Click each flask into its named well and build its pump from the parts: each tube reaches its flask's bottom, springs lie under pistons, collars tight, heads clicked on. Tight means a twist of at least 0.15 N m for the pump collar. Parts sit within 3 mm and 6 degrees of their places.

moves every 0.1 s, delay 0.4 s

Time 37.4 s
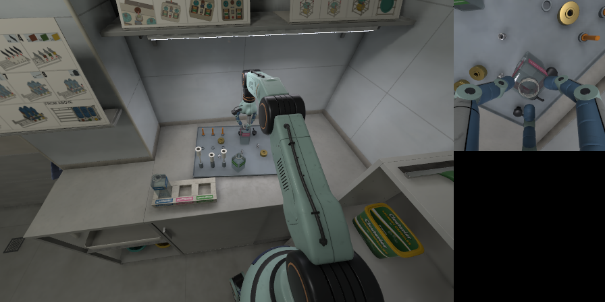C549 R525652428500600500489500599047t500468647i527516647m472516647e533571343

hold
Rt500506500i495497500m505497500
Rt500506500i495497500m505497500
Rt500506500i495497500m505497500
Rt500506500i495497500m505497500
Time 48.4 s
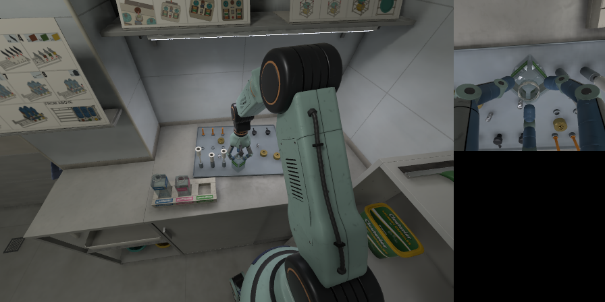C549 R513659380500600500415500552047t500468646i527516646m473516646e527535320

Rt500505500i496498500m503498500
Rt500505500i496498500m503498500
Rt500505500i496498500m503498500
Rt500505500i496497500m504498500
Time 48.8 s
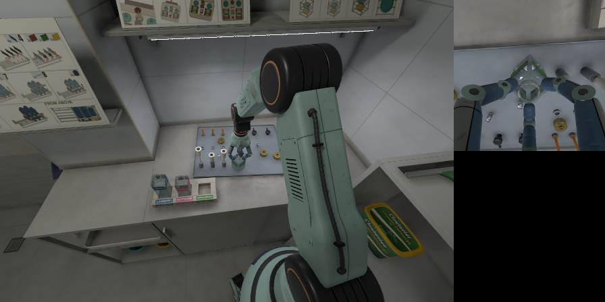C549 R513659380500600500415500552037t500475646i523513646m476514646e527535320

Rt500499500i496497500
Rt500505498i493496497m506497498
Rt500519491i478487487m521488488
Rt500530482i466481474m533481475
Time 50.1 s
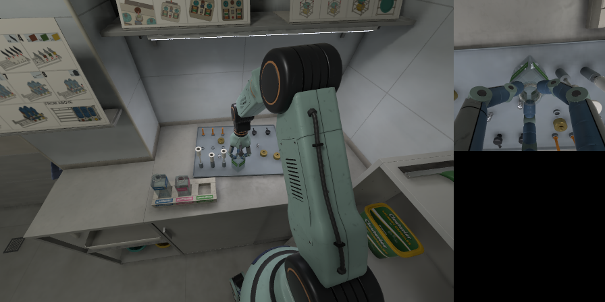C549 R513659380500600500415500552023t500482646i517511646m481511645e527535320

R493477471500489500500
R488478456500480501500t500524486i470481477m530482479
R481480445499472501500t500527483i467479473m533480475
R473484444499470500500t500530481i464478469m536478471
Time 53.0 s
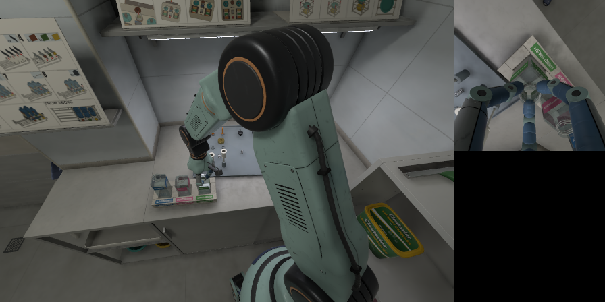C549 R472653345499600500408499461023t500482646i517510646m481511645e511525300

R500506500
R500506500
R500505500
R501506500t500523487i471482479m528483480
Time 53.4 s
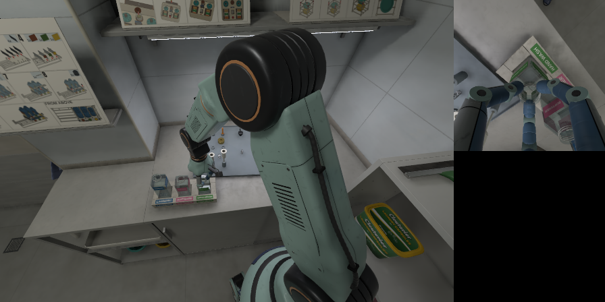C549 R472655345499600500408499461023t500482646i517510646m481511645e510527301

R501508500t500527484i467480473m533480475
R500510500t500530481i464478469m535479471
R500512499t500530480i464479470
R500500501m535479472
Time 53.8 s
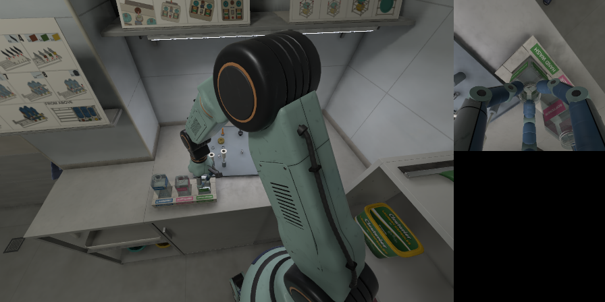C549 R472656345498600500408498461023t500482645i517510646m482511645e509527302

Rt500529481
hold
hold
hold
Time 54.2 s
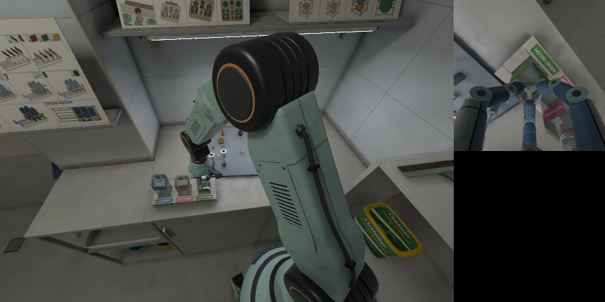C549 R472656345499600500408499461023t500483645i517511645m482511645e509527302

hold
R500500500t500523487i471482480m528483481
Rt500508496i489493495m511494495
Rt500499500i501500500m499500500
R500499500t500497500i502501500m498501500
Rt500496500i503502500m496502500
Rt500492500i506503500m494503500
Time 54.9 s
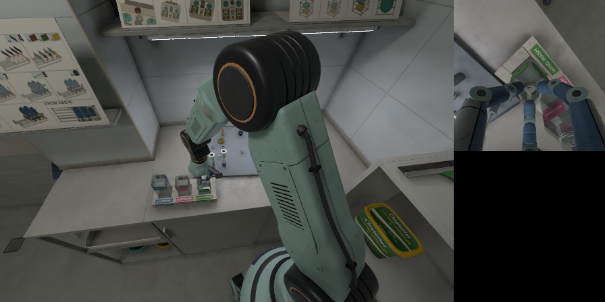C549 R472656345498600500408498461025t500482645i518511646m481512645e509527302

Rt500492501m494503501
Rm498501501
R500499500t500497501i502501501m499500501
R501492500i502500500
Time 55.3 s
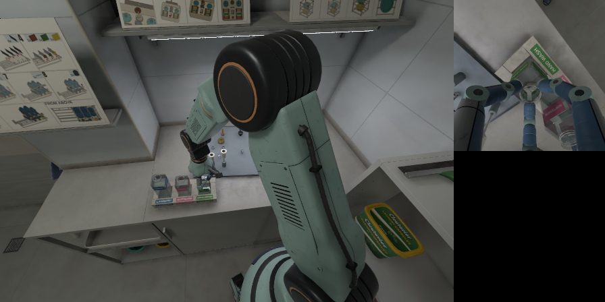C549 R472656345499600500408499461037t500475645i522514646m476514646e509527302

R501484502i501500500
R505480509500502500500t500499500
R511480519500504500500
R518482532500507500500
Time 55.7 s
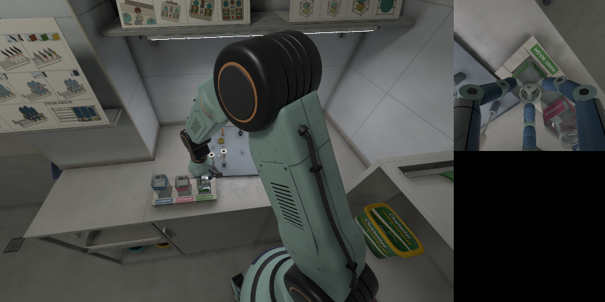C549 R473655345499600500408499461043t500471647i525515647m474515647e510526301

R524483543500510499500
R528487551500512499500
R529493553500513499500
R527500548500511499500
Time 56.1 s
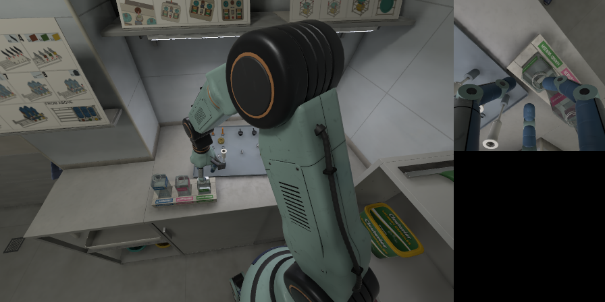C549 R479645356498600500405499468044t500470647i526515646m474515647e515524301

R522505539501509499500
R514509526501506500500
R508511514
R504508506
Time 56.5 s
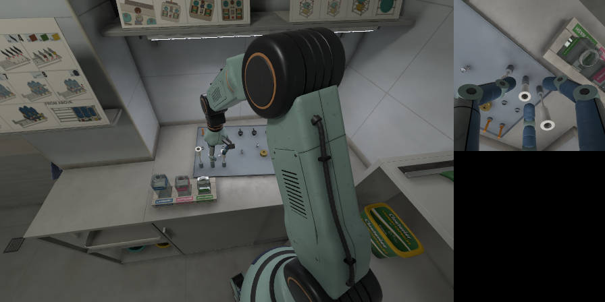C549 R491643377499600499401499485044t500470647i526515646m474515647e519529311

hold
hold
hold
R499510501500500499500
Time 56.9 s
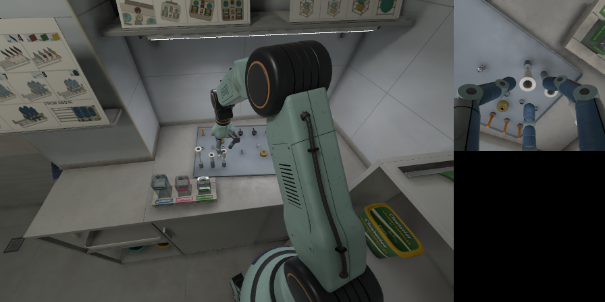C549 R494646382499600500401499489044t500470647i526515646m474515647e520534316

R499519502
R499522501
R500518500
R500510499
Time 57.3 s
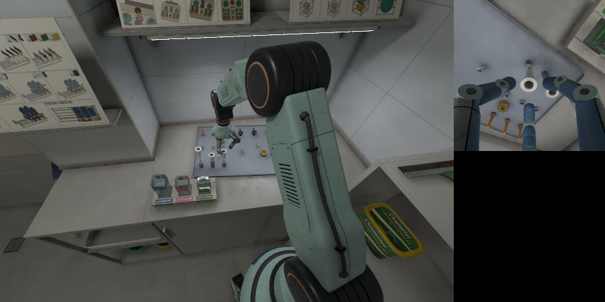C549 R494648383500600500401500489044t500470647i526515646m474515647e520535317

R500503500
hold
Rt500505500i496498500m505498500
hold
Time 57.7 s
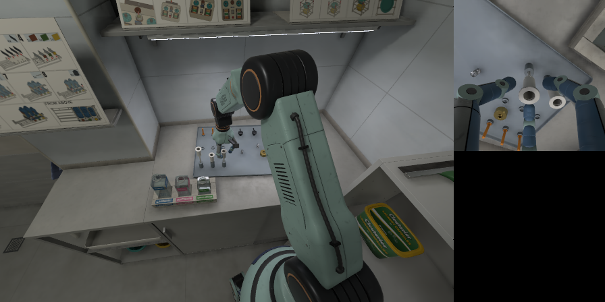C549 R494655383500600500401500489044t500470647i526515646m474515647e518538320

Rt500505500i496498500m505497500
Rt500505500i496497500m504497500
Rt500505500i496497500m504497500
Rt500505500i496498500m505497500
Rt500505500i496498500m505497500
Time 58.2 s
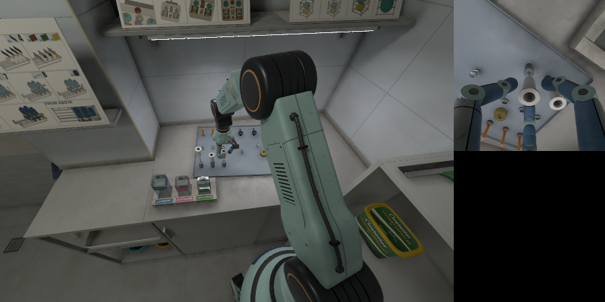C549 R494655383500600500401500489035t500475647i522513646m478513647e518538320

Rt500505500i496498500m505497500
Rt500505500i496498500m505497500
Rt500505500i496497500m505497500
Rt500503498i495497497m505497497
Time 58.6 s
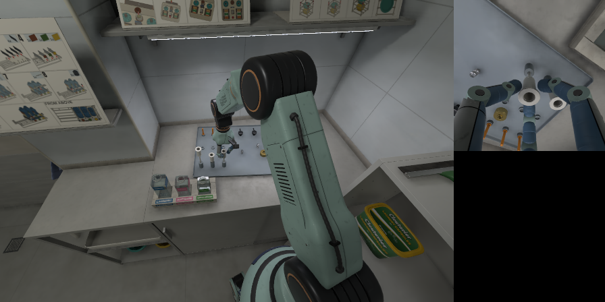C549 R494655383500600500401500489024t500481647i518511647m483510647e518538320

Rt500507496i490494494m510494493
Rt500510494i486492491m515492490
Ri487492493m514493492
Ri487493493
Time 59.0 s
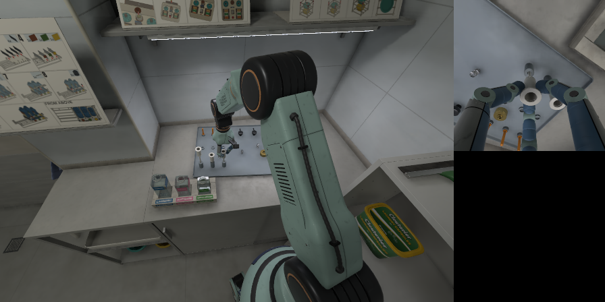C549 R494655383500600500401500489017t500485647i516509648m486508648e518538320

hold
hold
R500490500
R500480500
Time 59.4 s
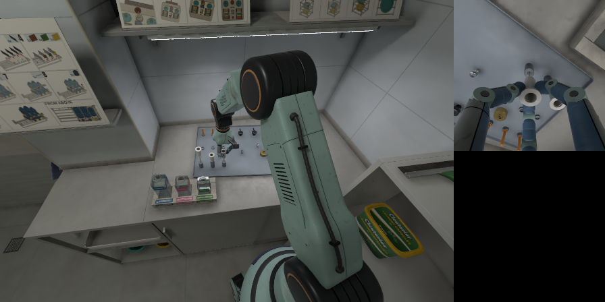C549 R494655383500600500401500489015t500485646i515509646m487507646e518538320

R500475500
R499472499
R495464495500498499500
R489456491500496499500
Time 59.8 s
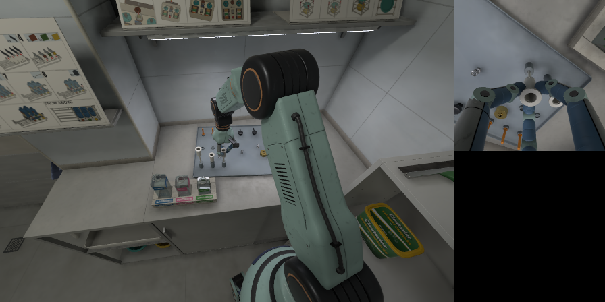C549 R494651383500600500401500489015t500485646i515509646m487507646e519536318

R481453483500494500500
R473454475500492500500
R466460469499491500500
R462466465499491500500
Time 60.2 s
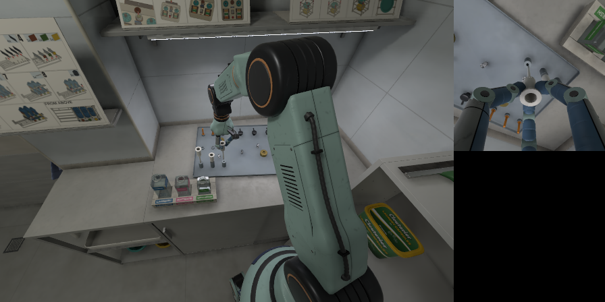C549 R491633380501600501401501485015t500485646i515509646m487507646e520529311

R459474463499491500500
R457480461499491500500
R456487459499491500500
R457494460499492500500
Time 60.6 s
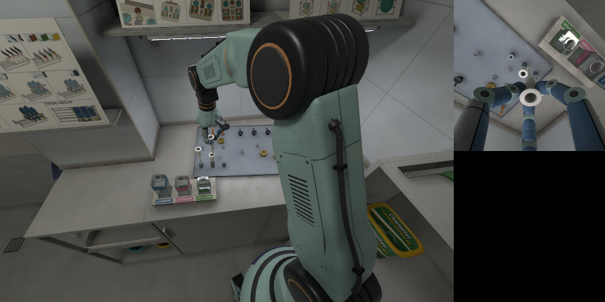C549 R475616366501600501404501472015t500485646i515509646m487507646e519522299

R463502466499494501500i487492493m514495493
R471510474500495501500
R483514484
R491515492
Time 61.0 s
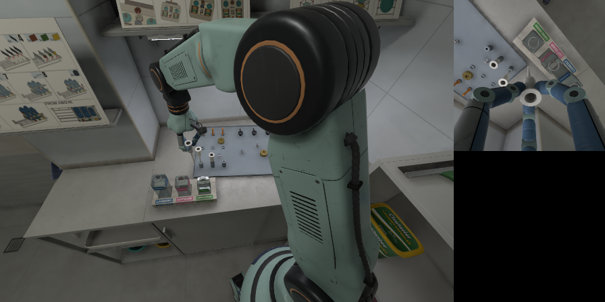C549 R458611351501600501408501461015t500485646i515509646m487507646e514519291

R497510498
hold
hold
hold
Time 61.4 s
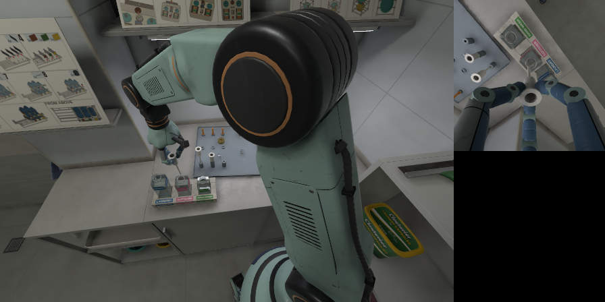C549 R450616343501600501410501457015t500485646i515508646m487508646e510520290

R501509501498500502500
R502519501496500503500
R501528501
R500533501
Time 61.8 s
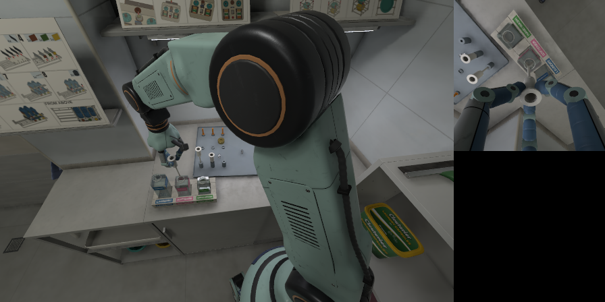C549 R449617343500600501410500457015t500485646i515508646m487508646e509521290

R500534500
R501532500
R501523500
R500515499
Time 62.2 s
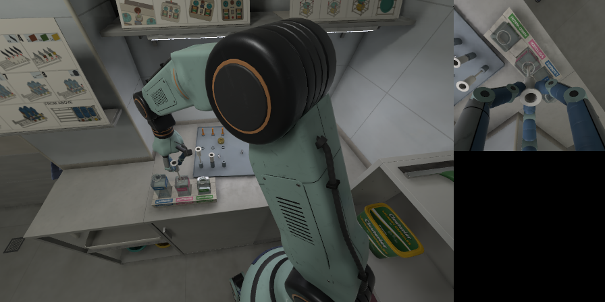C549 R450631343498600497410497457015t500485646i515508646m487508646e507524294

R500511499
R500511500
R500512500
R500513500
